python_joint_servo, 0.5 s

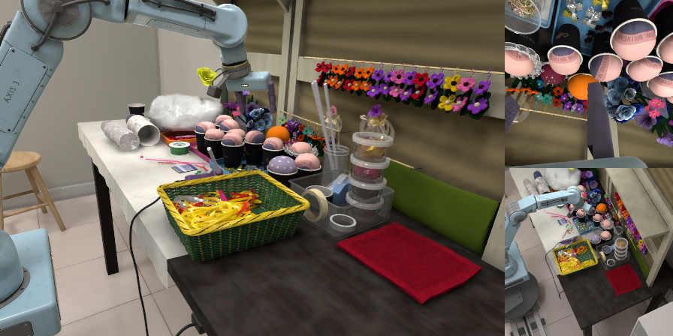R joints 8 25 7 74 -16 73 -58, 655 -15 190, 33 10 -94, -54 83 -10, 72. Torso joints 270. Camera 208 -717 335, 53 77 -35, 83 -55 5
arm.servo_j([0.147, 0.440, 0.129, 1.289, -0.287, 1.277, -1.014])
arm.gripper.move(0.072)
torso.move(0.270)

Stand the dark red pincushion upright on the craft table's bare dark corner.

arm.servo_j([0.118, 0.621, 0.114, 1.034, -0.353, 1.401, -1.040])
